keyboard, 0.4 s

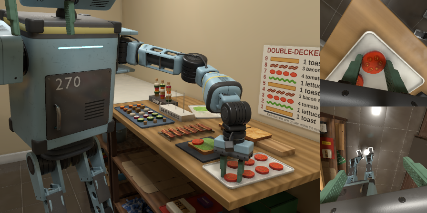R -249 -10 621, 0 100 0, -68 0 -73, 110. L 225 439 800, 0 100 0, -80 0 59, 43. Base. Camera 457, 0 25 97, 100 0 0

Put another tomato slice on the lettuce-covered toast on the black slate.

L> a1 r34 w45 e6 x1
